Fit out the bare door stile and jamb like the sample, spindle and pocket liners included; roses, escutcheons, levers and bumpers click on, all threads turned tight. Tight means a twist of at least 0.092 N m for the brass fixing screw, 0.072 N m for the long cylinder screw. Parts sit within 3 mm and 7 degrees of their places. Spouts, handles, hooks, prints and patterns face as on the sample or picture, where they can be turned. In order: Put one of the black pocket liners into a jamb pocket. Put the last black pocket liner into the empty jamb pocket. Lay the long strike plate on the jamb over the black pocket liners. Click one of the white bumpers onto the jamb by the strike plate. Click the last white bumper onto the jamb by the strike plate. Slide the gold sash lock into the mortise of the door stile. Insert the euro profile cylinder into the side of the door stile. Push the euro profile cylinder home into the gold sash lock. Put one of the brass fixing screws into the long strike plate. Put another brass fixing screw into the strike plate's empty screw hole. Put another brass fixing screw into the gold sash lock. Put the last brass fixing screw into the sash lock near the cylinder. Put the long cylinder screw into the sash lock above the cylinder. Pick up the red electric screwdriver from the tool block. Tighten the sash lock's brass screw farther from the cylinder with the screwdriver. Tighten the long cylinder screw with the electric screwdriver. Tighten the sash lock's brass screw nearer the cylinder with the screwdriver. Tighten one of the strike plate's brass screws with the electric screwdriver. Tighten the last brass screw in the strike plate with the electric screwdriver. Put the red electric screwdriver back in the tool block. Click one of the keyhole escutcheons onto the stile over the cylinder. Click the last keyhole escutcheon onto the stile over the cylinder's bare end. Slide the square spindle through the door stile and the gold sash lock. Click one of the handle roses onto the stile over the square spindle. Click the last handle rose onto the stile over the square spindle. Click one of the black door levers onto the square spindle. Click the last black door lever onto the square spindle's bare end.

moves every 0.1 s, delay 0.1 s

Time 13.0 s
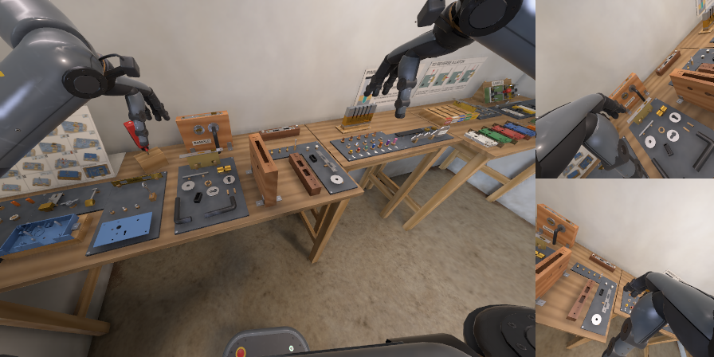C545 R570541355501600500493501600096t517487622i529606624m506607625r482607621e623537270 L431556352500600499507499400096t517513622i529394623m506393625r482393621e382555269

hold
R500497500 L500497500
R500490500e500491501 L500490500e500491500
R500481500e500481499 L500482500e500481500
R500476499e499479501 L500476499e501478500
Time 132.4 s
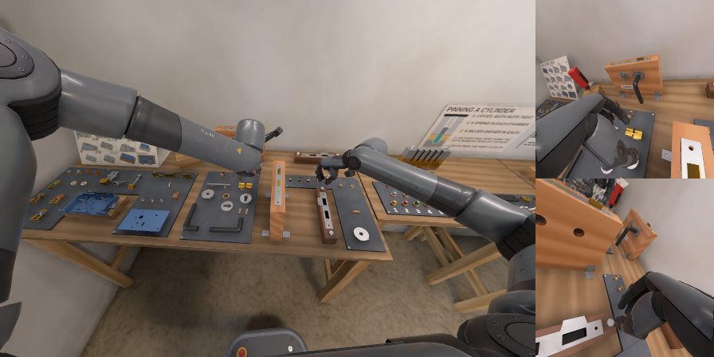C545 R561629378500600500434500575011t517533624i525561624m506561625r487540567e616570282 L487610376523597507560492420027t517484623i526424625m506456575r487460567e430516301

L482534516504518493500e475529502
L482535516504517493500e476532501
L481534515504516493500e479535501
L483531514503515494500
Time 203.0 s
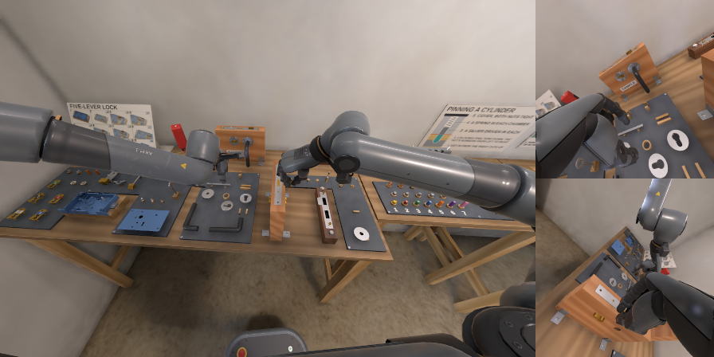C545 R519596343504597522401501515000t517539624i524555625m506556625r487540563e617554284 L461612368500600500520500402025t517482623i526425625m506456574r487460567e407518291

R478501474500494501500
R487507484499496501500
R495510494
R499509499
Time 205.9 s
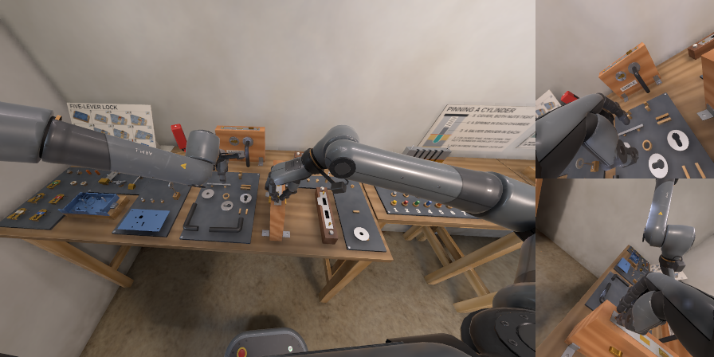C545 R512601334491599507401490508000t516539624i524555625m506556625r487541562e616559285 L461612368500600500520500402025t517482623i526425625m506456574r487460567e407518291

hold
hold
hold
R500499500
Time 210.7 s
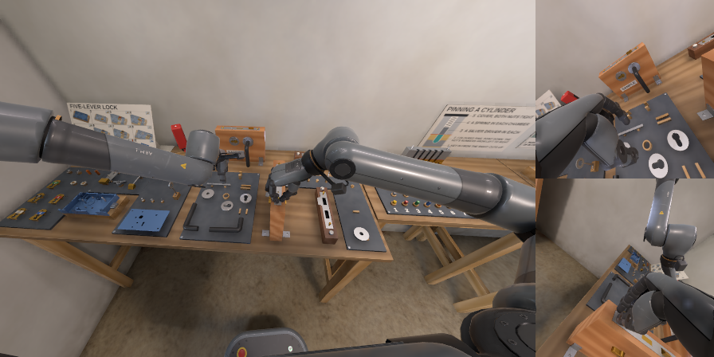C545 R512602333491599506401490508000t517539624i524555625m506556625r487541562e616560285 L461612368500600500520500402025t517482623i526425625m506456574r487460567e407518291

hold
hold
R500500500
hold
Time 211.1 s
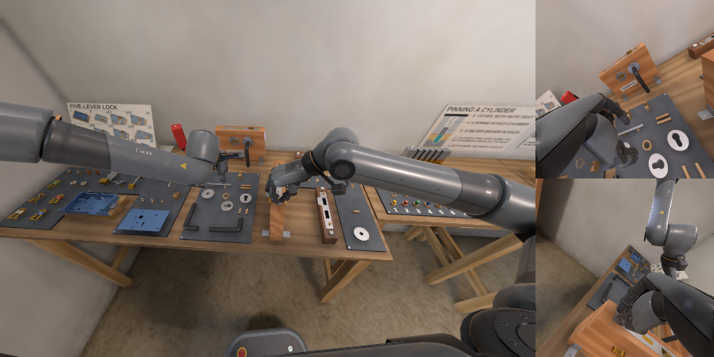C545 R512602333491599506401490508000t517539624i524555625m506556625r487541562e616560285 L461612368500600500520500402025t517482623i526425625m506456574r487460567e407518291

hold
R500501500
R500502500
R500503500
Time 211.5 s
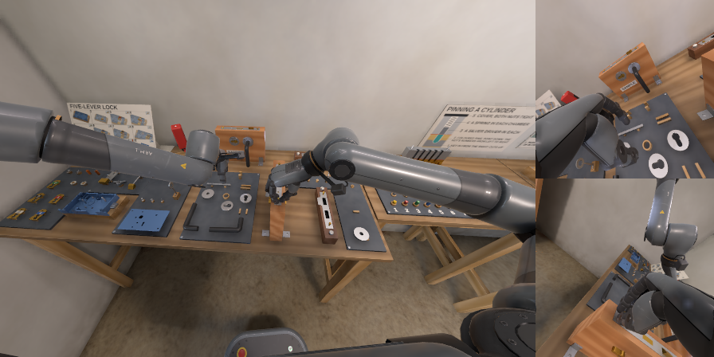C545 R512603333491599506401490508000t517539624i524555625m506556625r487541562e616560285 L461612368500600500520500402025t517482623i526425625m506456574r487460567e407518291

R500503500t500502499m500499499
R500502500501500500500t500501500i500499500m500499500
Rt500499500i500501500m500501500
Rt500499500i500502500m500501500
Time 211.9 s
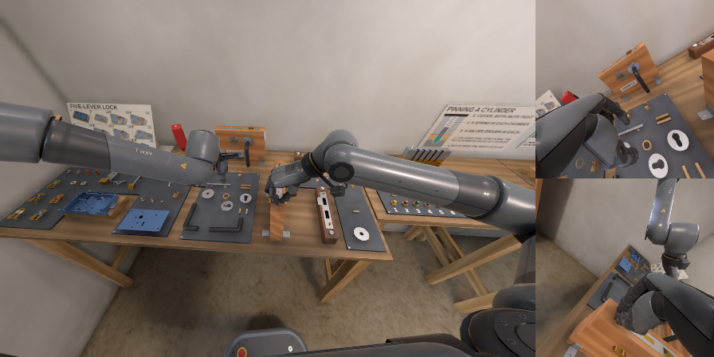C545 R512604333491599506401490508000t517539624i524555625m506557625r487541562e616561285 L461612368500600500520500402025t517482623i526425625m506456574r487460567e407518291

Rt500498500i500503500m500502500
Rt500497500i500503500m500502500
Rt500494500i501506500m500506500r500500501
Rm500505499r500499502
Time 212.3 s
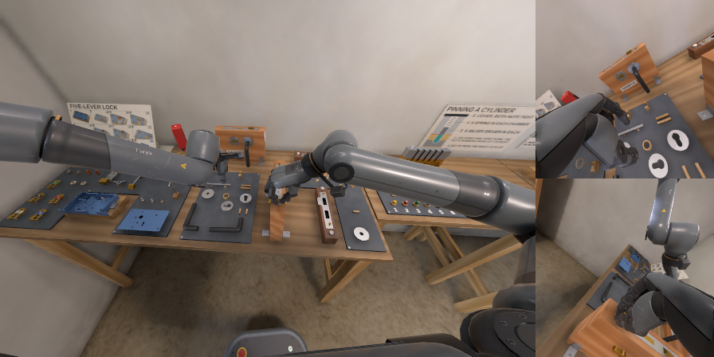C545 R512604333491599506401490508005t517537624i524557625m506559625r487541562e616561285 L461612368500600500520500402025t517482623i526425625m506456574r487460567e407518291

Rm500503500r500499503
Rr500499503
R500499500m500499500
R500493500
R500486500r500500501
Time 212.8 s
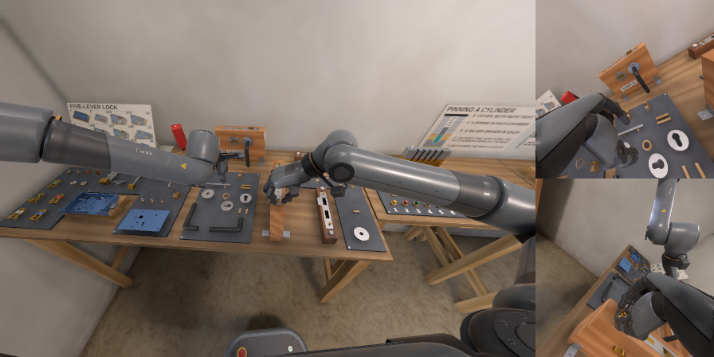C545 R512604333491599506401490508014t516532624i525562625m506563625r487540566e616561285 L461612368500600500520500402025t517482623i526425625m506456574r487460567e407518291

R500485499e499490502
R500487499
R500491500
R500496500
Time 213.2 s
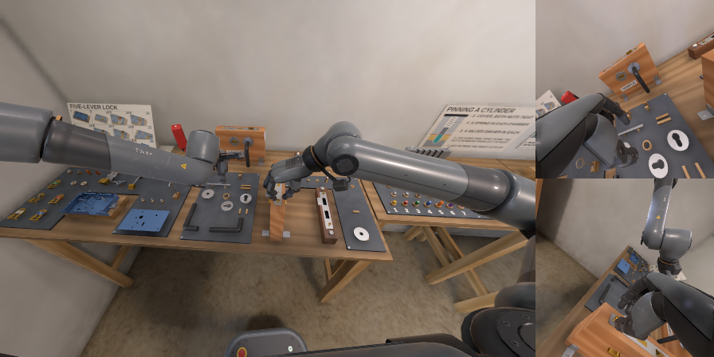C545 R512598333491599507401490508014t516532624i525562625m506562625r487540567e616557285 L461612368500600500520500402025t517482623i526425625m506456574r487460567e407518291

R500498500
hold
hold
hold
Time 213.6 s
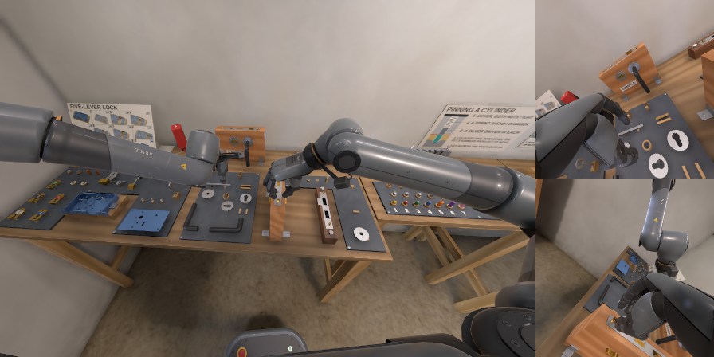C545 R512597333491599506401490508014t516532624i525562625m506562625r487540567e616557285 L461612368500600500520500402025t517482623i526425625m506456574r487460567e407518291

Rt500498500i500502500
Rt500489502i501513503m500493494
Rt500474502i503528502m500482477
Rt500463499i503536499m500481460
R500500500t501466496i503530496m500490461
Rm500499473
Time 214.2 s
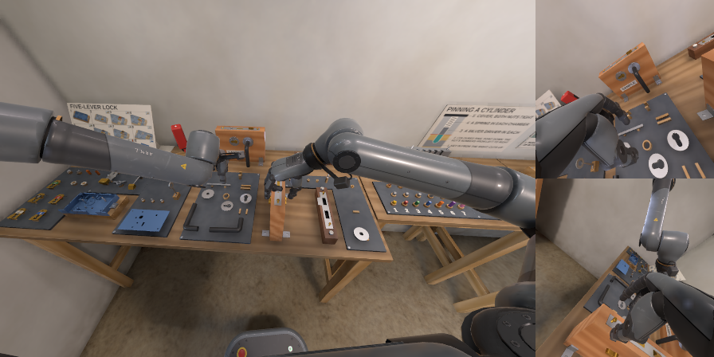C545 R512597333491599506401490508040t516509626i527588627m506545602r487540567e616557285 L461612368500600500520500402025t517482623i526425625m506456574r487460567e407518291

hold
Rt500496499
hold
hold
hold
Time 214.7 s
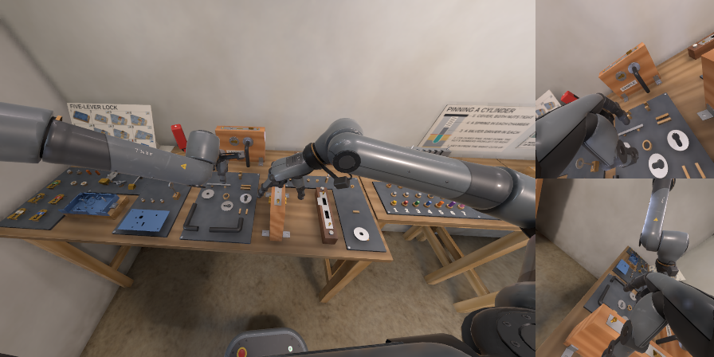C545 R512597333491599506401490508071t517487622i529605624m506544575r487540567e616557285 L461612368500600500520500402025t517482623i526425625m506456574r487460567e407518291

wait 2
R506501505500502500500t500509502i500494501
R512503512501504500500t500515502i499488501
R520505520501506500500t500518501i499484501
R526507527502508500500t500513500i499487500
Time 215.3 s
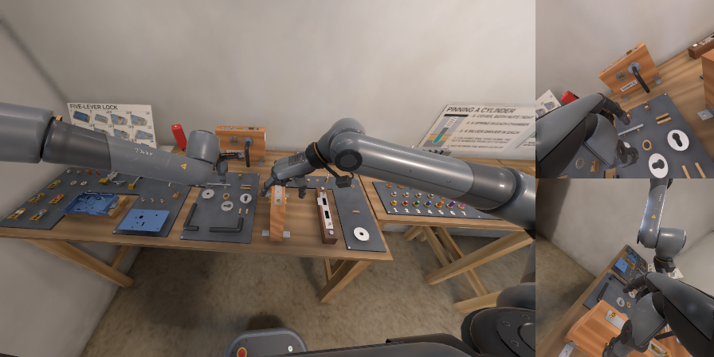C545 R514597335491599507401490510065t517491623i529602624m506544575r487540567e617557284 L461612368500600500520500402025t517482623i526425625m506456574r487460567e407518291

R532509533503510500500t500512500i499487500
R535510536503511500500t500513500i499487500
R537510538503511500500t500516500i499487500
R536511537503511500500i499488500
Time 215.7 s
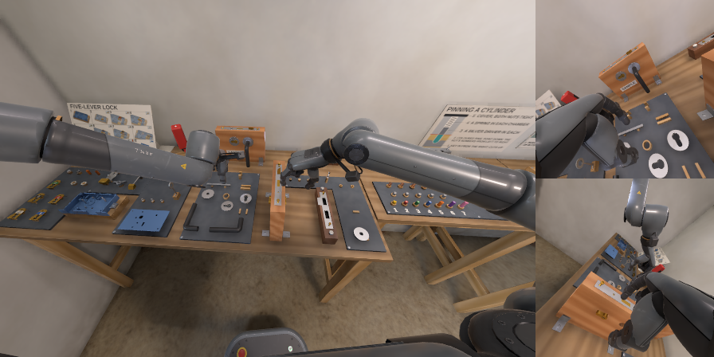C545 R527601349492599512403490524035t517511624i527581625m506544575r487540567e620556280 L461612368500600500520500402025t517482623i526425625m506456574r487460567e407518291

R536514537503512500500t500508500i499488500
R535517537503512500500t500506500i499490500
R533520536504511500500t500507500i500495500e499505501
R533522534504510500500t500502500i500496500
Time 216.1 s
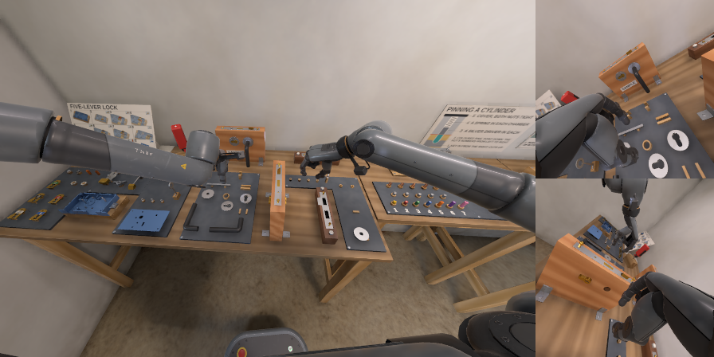C545 R543607365494598517409488539015t517524624i525567625m506544575r487540567e620558278 L461612368500600500520500402025t517482623i526425625m506456574r487460567e407518291

R533524534503510500500t500503500i500498500
R532526534503511500500i500497499m500500499
R531526533503511500500t500502499i500496499m500500497r500500498
R531526532503510500500t499500500i500499500m500500501r500500501
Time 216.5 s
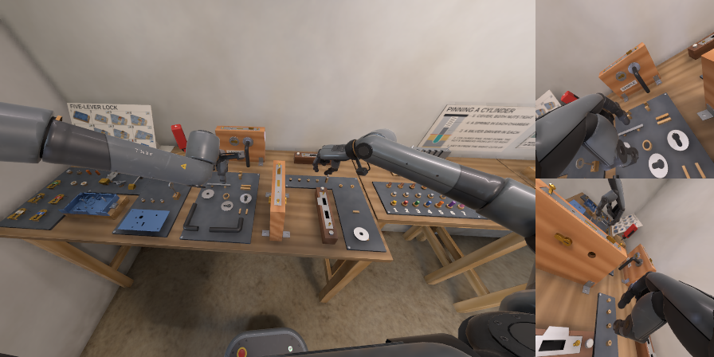C545 R557617380497598521416486552009t517528624i525563625m506544575r487540567e619562280 L461612368500600500520500402025t517482623i526425625m506456574r487460567e407518291

R528524530503509500500t500502500i500498500m500500499r500500499
R524520526503508499500t500502500m500500499r500500498
R517514518502506499500t500501500i500502500m500500501r500500501
R510508511501504500500r500500501
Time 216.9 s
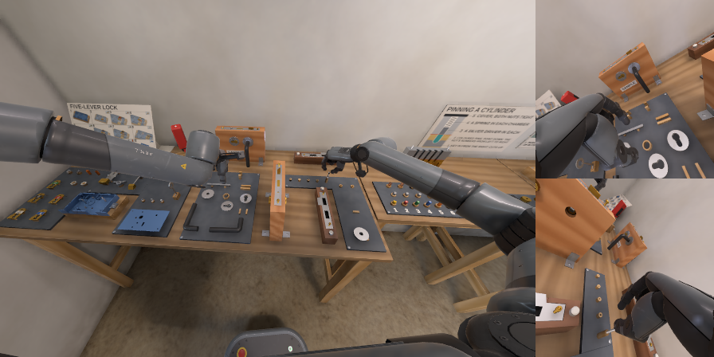C545 R569627393500597525424484562006t517530623i525560624m506544573r487540565e615569284 L461612368500600500520500402025t517482623i526425625m506456574r487460567e407518291

R505504505501502500500
R503501502
R501500501
R500500501
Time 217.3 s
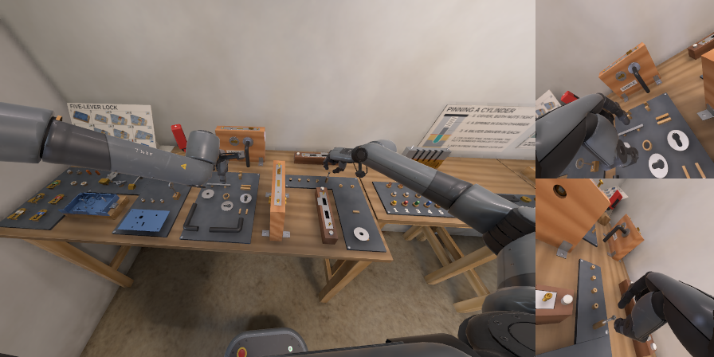C545 R573630396501597526426483565007t517530623i525563624m506544575r487540566e613570285 L461612368500600500520500402025t517482623i526425625m506456574r487460567e407518291

hold
hold
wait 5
R500504500
R500510501
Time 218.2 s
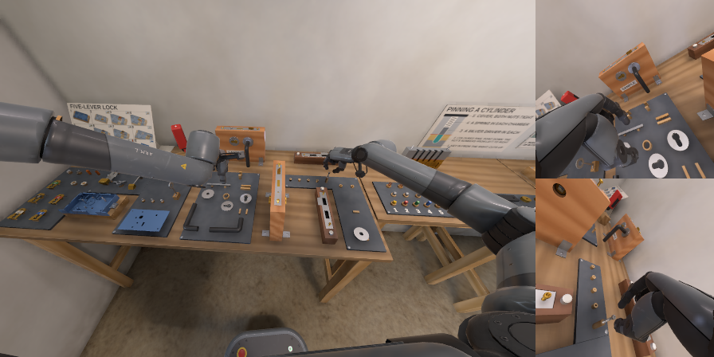C545 R573630396501596526426483565007t517530623i525563624m506544575r487540566e613571285 L461612368500600500520500402025t517482623i526425625m506456574r487460567e407518291

R500515501
R499517501
R499514501
R500509501
